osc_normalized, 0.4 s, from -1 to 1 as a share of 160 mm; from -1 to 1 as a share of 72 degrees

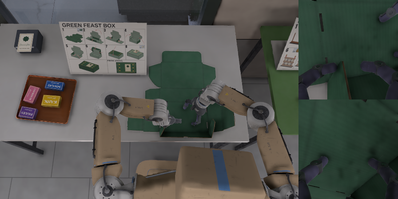R 417 -35 19, -13 25 -96, -89 -45 1, 76, tips 0 -47 146, 0 46 146. L 373 72 32, 19 -20 -96, -1 -98 21, 38, tips 0 29 130, 0 -26 130. Base. Camera 29 160 1297, 34 1 -94, 5 -100 1

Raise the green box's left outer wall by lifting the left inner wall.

[0.000, 0.004, 0.000, 0.000, 0.000, 0.000, -0.21, 0.000, 0.000, 0.000, 0.000, 0.000, 0.000, 0.027, 0.240, 0.021, 0.000, 0.000, 0.000, 0.37, 0.000, 0.000, 0.000, 0.000, -0.018, 0.007, 0.000, 0.000, 0.000]
